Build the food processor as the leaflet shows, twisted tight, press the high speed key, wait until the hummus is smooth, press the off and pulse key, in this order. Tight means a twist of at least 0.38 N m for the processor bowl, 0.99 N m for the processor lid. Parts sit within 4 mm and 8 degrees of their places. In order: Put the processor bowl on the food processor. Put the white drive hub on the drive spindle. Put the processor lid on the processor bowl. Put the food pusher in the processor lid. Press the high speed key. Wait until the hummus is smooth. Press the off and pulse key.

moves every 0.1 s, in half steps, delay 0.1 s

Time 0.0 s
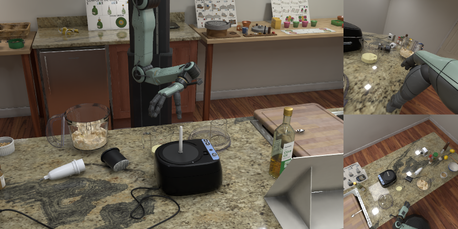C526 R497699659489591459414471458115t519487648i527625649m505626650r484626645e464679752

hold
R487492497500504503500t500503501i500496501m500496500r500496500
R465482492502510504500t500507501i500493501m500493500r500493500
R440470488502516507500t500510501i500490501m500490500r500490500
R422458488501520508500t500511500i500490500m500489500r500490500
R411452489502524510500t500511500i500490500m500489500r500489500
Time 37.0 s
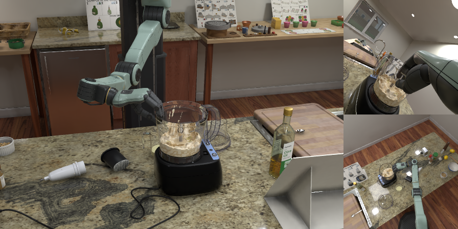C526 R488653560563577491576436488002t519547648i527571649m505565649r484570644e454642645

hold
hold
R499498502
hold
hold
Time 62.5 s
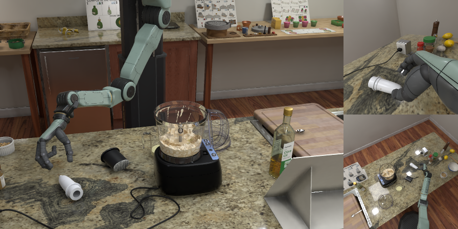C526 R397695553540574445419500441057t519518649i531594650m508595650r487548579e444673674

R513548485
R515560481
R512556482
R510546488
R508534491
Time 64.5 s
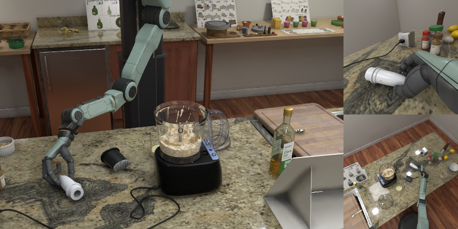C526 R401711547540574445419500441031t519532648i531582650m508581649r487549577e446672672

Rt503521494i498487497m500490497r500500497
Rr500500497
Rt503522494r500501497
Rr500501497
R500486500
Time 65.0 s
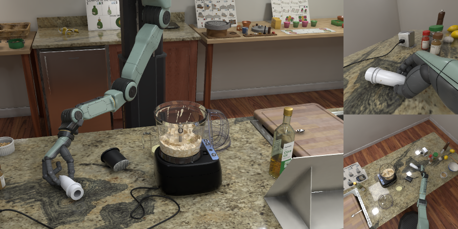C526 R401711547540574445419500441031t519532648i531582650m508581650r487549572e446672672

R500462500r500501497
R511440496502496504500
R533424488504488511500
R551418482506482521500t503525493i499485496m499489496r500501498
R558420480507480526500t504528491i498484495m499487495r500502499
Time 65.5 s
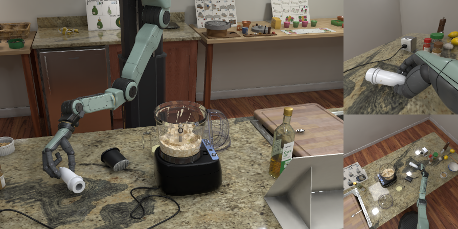C526 R404699546539576448421498438031t519532648i530582650m508581650r487550569e447671671

R559422478508478528500t504531490i498482495m499486495
R558422480507478529500
R555420483504478529500
R555420486504478529500
R555414486506480531500
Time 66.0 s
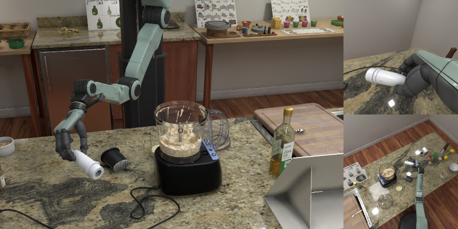C526 R419678541525588459438483424030t519532649i531582650m507581649r487552568e452667663

R556414489506480531500
R553412492504480529500
R553410495503482531500
R557408497505484532500
R557410500505484532500
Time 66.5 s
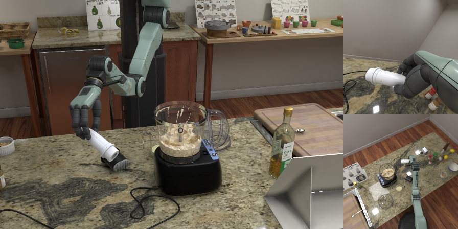C526 R433655539505594466460471413030t519532649i531582650m507581649r487552568e459659654

R558410501503482531500
R561410504503482531500
R563412508505484532500
R566416510503484534500
R570420513505484532500
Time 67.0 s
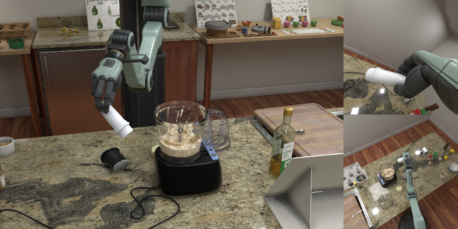C526 R448630540480593469484465408030t519532649i531582650m507581649r487552568e469649645

R573426515505484532500
R575432515505484532500
R579442518508484532500
R583450519508484532500
R586460521508484532500
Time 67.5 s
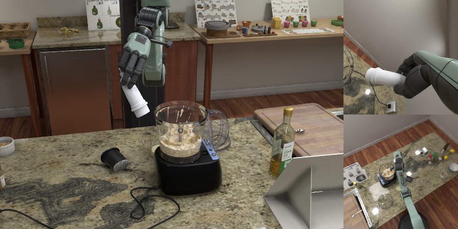C526 R467610544457584468510469405030t519532649i531582650m507581649r487552568e484640639

R589470521510484532500
R590482522512484530500
R593494522512484530500
R595506523512484530500
R593520522512484530500
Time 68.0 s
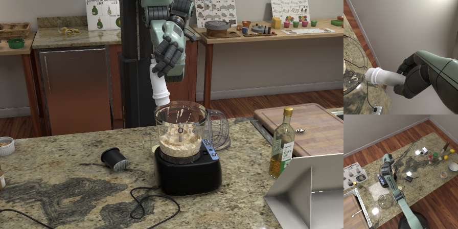C526 R491603549439572467532484407030t519532649i531582650m507581649r487552568e504637640

R590538522511484527500
R569556517509486520500
R532574508
R506574502500498503500
R496562499
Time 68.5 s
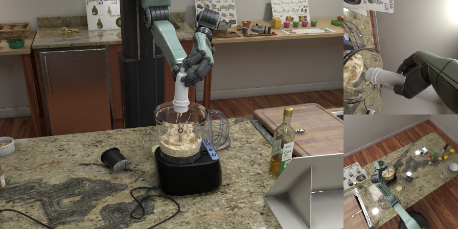C526 R511615554429560464545500411030t519532649i531582650m507581649r487552568e516645648

R497538500
R500516503
hold
hold
hold
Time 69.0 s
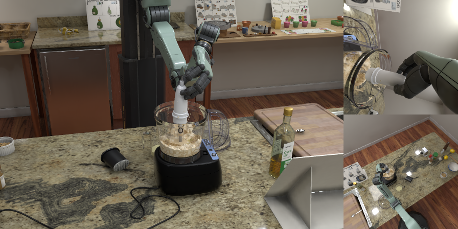C526 R510624554429560464545500411030t519532649i531582650m507581649r487552568e515652652

hold
hold
R500498500
hold
hold
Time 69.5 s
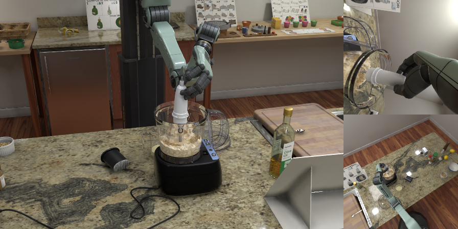C526 R510624554429560464545500411030t519532649i531582650m507581649r487552568e515652652

hold
R499514502500500497500
R499530502499500494500
R497546500
R500558500
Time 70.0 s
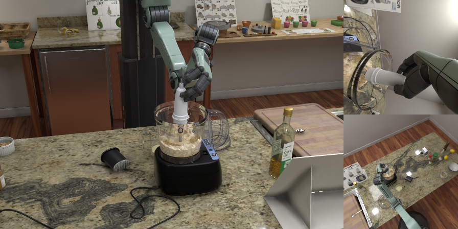C526 R510627554430562464545499411030t519532649i531582650m507581649r487552568e514654653

R500564500
R502562501
R500556500
R500550500
R500536500
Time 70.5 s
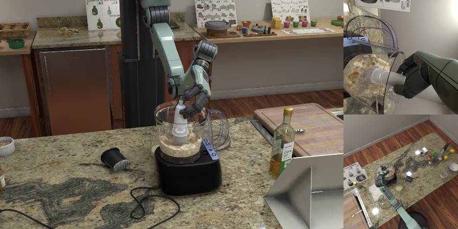C526 R510644554430562464545498411030t519532649i531582650m507581649r487552568e511664659

R500526500
R502520501
R499520502t504528491i498484495m500488496
R499518502t505529490i498483495m500488495
R498516499t506531490i498482495m500487495
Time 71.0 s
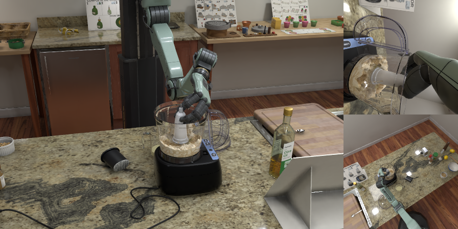C526 R510650554430561463545497411030t518532648i531582650m507581650r487552568e510667662

Rm500486495
hold
hold
hold
R498508499t504520495i499488497m500491497
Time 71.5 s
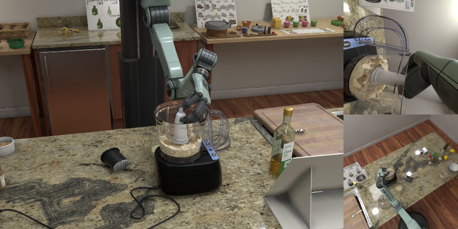C526 R510650554430561463545497411030t517532648i530582650m507581649r487552568e510667662

R498502499t501505499i500497499m500498499
R498502499t500499500i500501500m500501500
hold
Ri500501500m500501500
Rt500500499i500501500m500501500
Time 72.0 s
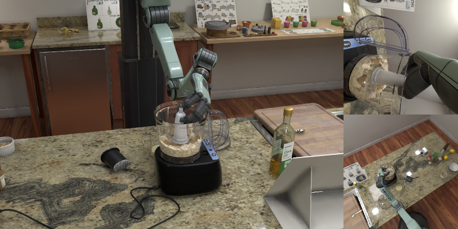C526 R510650554430562463545498411034t518530649i530584650m507583650r487552568e510667662

Rt500497500i500504500m500504500
R500498500t501491500i500507500m500508500r500498504
R500480500i500507500r500497507
R500458500t502495500i500502500m500503500r500497508
R500444500r500499507
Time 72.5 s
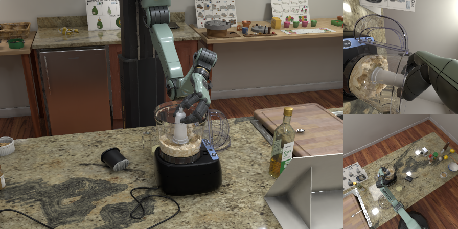C526 R510648554430562464545499411048t518523648i531590650m508590650r487550571e511666661

R499438502r500499505
R500444500
R500456500m501500500r500500502
R500476500
hold
